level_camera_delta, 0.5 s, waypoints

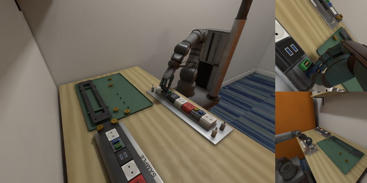R 152 382 610, 0 100 0, -78 -1 -62, 15, tips 13 26 104, 17 54 105, 3 53 106. Base. Camera 453, -2 55 83, 100 3 0

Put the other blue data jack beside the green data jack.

R502509500501500503485t501511496i500494498m500495497 B500500500
